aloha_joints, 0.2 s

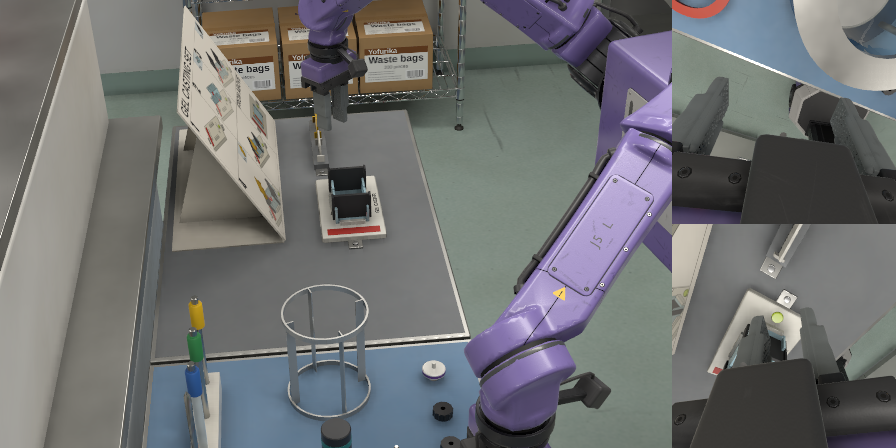R joints 133 22 -50 86 46 -62 9, 386 -629 120, -1 1 -100, -88 -48 0, 30. L joints 147 -2 -24 91 36 -71 -9, 521 388 226, 0 0 -100, 0 -100 0, 94. Torso joints 692. Base. Camera 851 1001 1046, -23 -79 -56, -95 30 -4
[2.570, -0.027, -0.424, 1.589, 0.626, -1.234, -0.154, 1.00, 2.329, 0.379, -0.871, 1.496, 0.803, -1.076, 0.163, 0.32, 0.692, 0.000, 0.000, 0.000]

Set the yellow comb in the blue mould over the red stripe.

[2.571, -0.028, -0.424, 1.589, 0.626, -1.234, -0.154, 1.00, 2.209, 0.557, -0.921, 1.192, 0.878, -1.230, 0.544, 0.32, 0.691, 0.000, 0.000, 0.000]
